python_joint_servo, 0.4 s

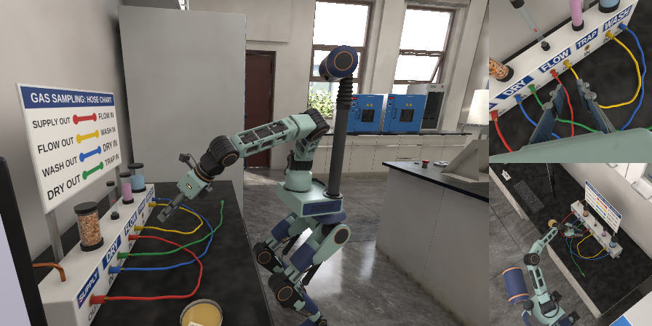R joints -73 54 -60 75 10 48 60, 645 296 118, 59 -31 -75, -48 -88 -2, 32. Torso joints 213. Base. Camera 589 999 456, -25 -93 -25, -97 26 2
arm.servo_j([-1.267, 0.943, -1.048, 1.303, 0.182, 0.843, 1.050])
arm.gripper.move(0.032)
torso.move(0.213)
base.move(0.000, 0.000, 0.000)

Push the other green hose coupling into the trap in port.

arm.servo_j([-1.380, 0.932, -1.175, 1.477, 0.183, 0.957, 1.254])
